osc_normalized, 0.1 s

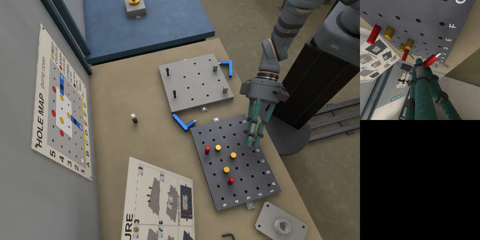R 589 -65 952, 76 34 -56, -62 12 -77, 19. Base. Camera 923 -52 1606, -34 -33 -88, -64 77 -4

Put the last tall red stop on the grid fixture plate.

[0.007, 0.040, 0.009, -0.024, -0.150, 0.042, 0.75, 0.000, 0.000, 0.000]
